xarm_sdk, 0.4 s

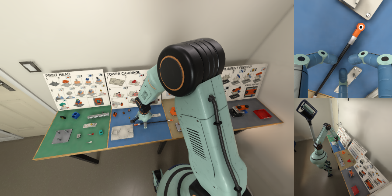R 376 172 28, 0 0 -100, 100 0 0, 25, tips 0 -21 133, 17 10 133, -18 10 133. Base. Head -8 50. Camera 47 200 696, 64 -9 -77, -14 -99 0
arm.set_servo_cartesian([376.3, 172.1, 28.1, 179.9, -0.1, 89.8])
arm.set_gripper_position(150)
arm.move_thumb(0.0, -20.7, 132.8)
arm.move_index(17.5, 10.4, 132.6)
arm.move_middle(-17.7, 10.4, 132.5)
base.move(0.0, 0.0, 0.0)
head.move(-7.9, 50.0)

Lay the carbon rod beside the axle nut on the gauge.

arm.set_servo_cartesian([377.0, 172.4, 16.3, 179.8, -0.4, 89.8])
arm.move_thumb(0.0, -21.0, 132.2)
arm.move_index(17.6, 10.3, 133.2)
arm.move_middle(-18.2, 10.5, 133.0)
base.move(0.0, 0.1, 0.0)
head.move(-7.7, 50.0)
